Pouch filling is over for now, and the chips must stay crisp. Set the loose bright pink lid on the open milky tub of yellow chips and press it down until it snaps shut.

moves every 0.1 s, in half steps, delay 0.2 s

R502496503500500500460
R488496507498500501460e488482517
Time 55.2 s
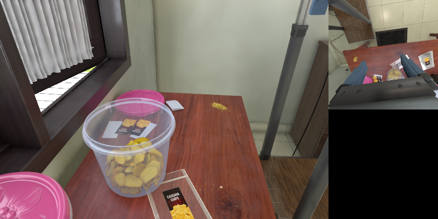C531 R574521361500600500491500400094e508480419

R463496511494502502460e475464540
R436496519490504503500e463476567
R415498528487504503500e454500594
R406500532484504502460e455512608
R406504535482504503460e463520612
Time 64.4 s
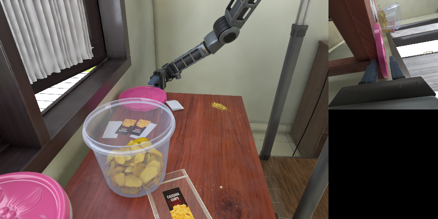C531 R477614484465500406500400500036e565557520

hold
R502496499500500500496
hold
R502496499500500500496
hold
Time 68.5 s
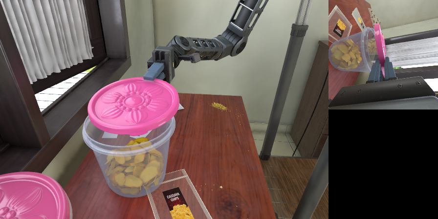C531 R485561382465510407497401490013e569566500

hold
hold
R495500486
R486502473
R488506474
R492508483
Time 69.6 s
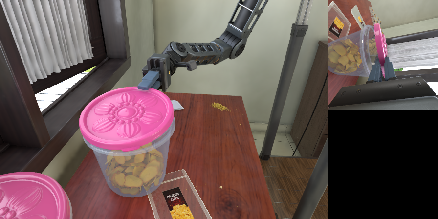C531 R482565376465511407496401490013e566567494

hold
hold
hold
hold
R503498500500500500510
hold
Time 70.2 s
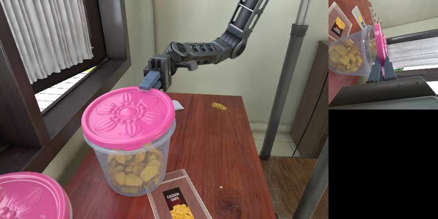C531 R483565377465511407496401490013e567567495

hold
hold
hold
hold
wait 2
R501496502
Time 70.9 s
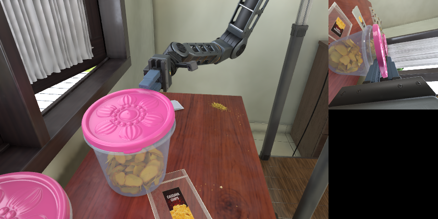C531 R483565377465511407496401490023e567567495

R504496505506500498500
R506496508512500496500
R507496512516500495500
R507496512519500492500
R505498514519500492500
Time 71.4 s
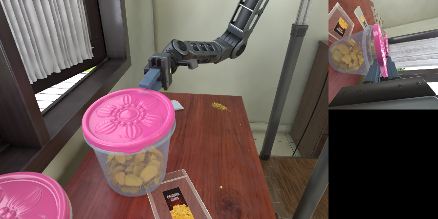C531 R483565378465515408494401486023e567567495

R507498515518500494500
R508496517516500495500
R508496517515500496500
R506498511510500497500
hold
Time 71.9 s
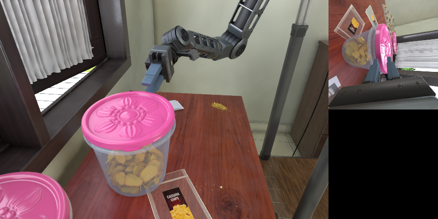C531 R484565382466533412488406469023e567567494

hold
hold
R499486496506500498496
R497476487515500493500e446484496
R493474468521498491500e403462502
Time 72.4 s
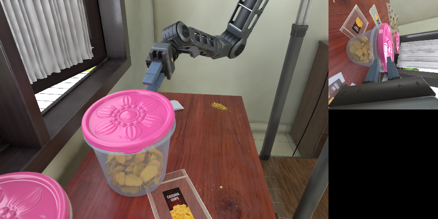C531 R485565383467538414487407465023e566567495

R484474454524500492500e377446494
R479478440527500492496e374440468
R475486428528500491500e379434442
R472494418528500491496e399436419
R471504416528500491500e415436407
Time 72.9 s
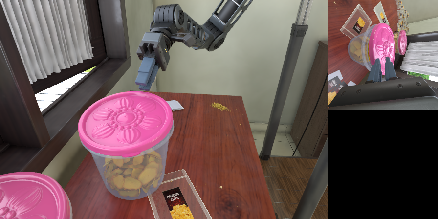C531 R481560373471557423480418447015e540556492

R479514430524500492497e436444421
R485522451516500495500e461460444
R492526473510500497497
R497524490
R501516502
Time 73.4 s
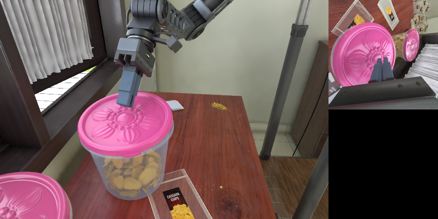C531 R474562353477575439474434429006e519540470

R503506508
R506502511
R507502515
R508502517
R508502517
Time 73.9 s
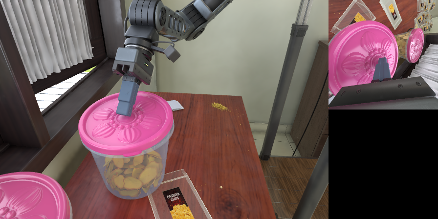C531 R473566352477576440473436428000e519540469

R508504514
R508502517
R508502517
R507502515
R507502512
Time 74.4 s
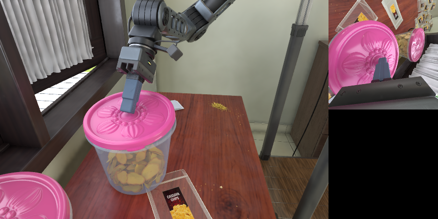C531 R475566356477576440473435428000e521542472

hold
hold
hold
hold
hold
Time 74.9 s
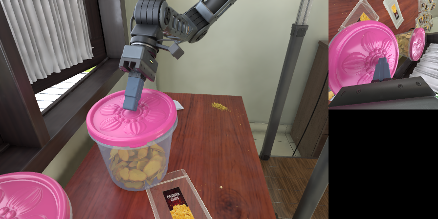C531 R475566358477576440473435429000e522543474

R502490503502500499540
R502478503505500496540
R505468506508500497540e475474497
R507466512512500496540
R507472522515500496540
R512478529516500495540
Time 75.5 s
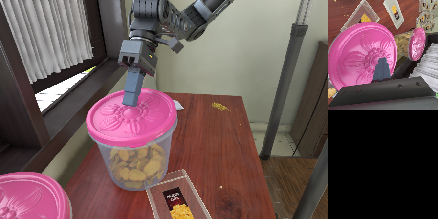C531 R476563359478579442472438426000e519541474

R516484533518500494540
R515488536518500494540
R515492539517500492540
R515496539515500493540
R515500536516500495540e491488512
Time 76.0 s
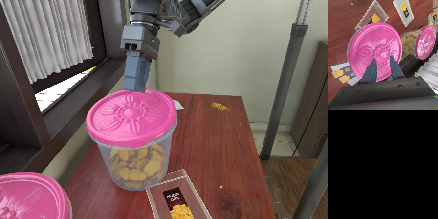C531 R479558366483588455469452418041e515535474

R513504533515500496535e491490512
R512508529509498495500e500500513
R512514521505500496500e507508512
R507522512
R504528505
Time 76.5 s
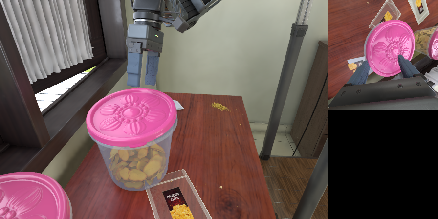C531 R482560376488594467467465412086e513533477

R502530499
R498528494
R498522491
R499516493
R501510494
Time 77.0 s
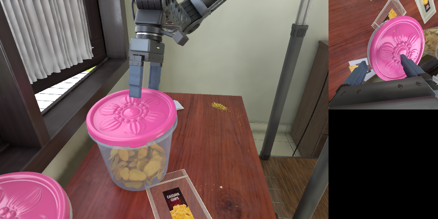C531 R482568377488594468466466412094e516537478

R500506497
R502502499
hold
hold
hold
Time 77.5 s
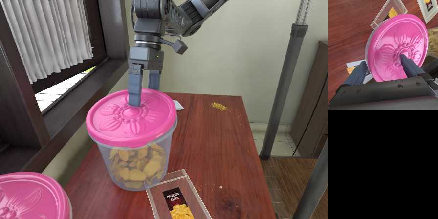C531 R482571375488594468466466412094e517538476

hold
hold
hold
hold
hold
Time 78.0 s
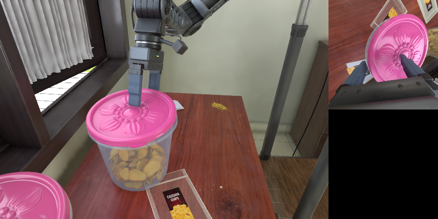C531 R482571375488594468466465412094e517538476

hold
R500498500501500502497
hold
hold
R501498502500500500496
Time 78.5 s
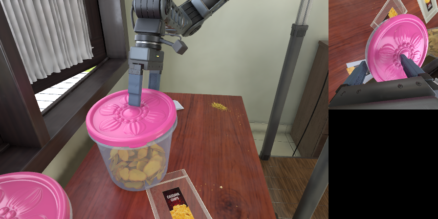C531 R482571375488594468467466412094e517538476

R503498500500500500495
hold
R503500500
R503500500502500499497
hold
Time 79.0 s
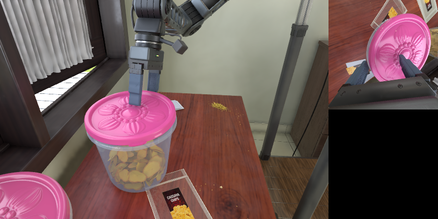C531 R482571375487594467467465412087e517538477

R501500502502500499496
hold
hold
hold
R503500500
